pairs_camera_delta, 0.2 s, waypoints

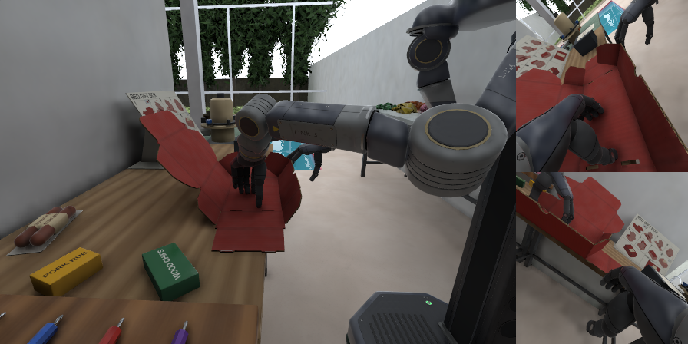R 148 7 903, -32 92 25, -95 -30 -8, 70, tips 15 4 124, 21 89 125, 4 89 125, -12 90 122, -28 92 108. L -8 59 663, 1 95 30, 22 29 -93, 71, tips 15 -4 125, 21 -90 125, 4 -90 125, -12 -90 122, -28 -92 108. Base. Camera 1064, -1 -95 -32

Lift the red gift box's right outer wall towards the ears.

R: position x=+28 y=+18 z=+4 rotation rx=+2.8 ry=+0.8 rz=+2.9 grip=-1 thumb thumb_x=+1 thumb_y=+0 thumb_z=+0 index index_x=+0 index_y=+0 index_z=+0 middle middle_x=+0 middle_y=+1 middle_z=+0 ring ring_x=+0 ring_y=+0 ring_z=+0 little little_x=+0 little_y=+0 little_z=+1 | L: position x=+0 y=+8 z=+2 rotation rx=-1.2 ry=+0.1 rz=-0.6 grip=+5 thumb thumb_x=+0 thumb_y=-1 thumb_z=+0 index index_x=+0 index_y=+0 index_z=+0 middle middle_x=-2 middle_y=-9 middle_z=+2 ring ring_x=+0 ring_y=+0 ring_z=+0 little little_x=+0 little_y=+0 little_z=+0 | base forward=+0 left=+0 turn_left=+0.0
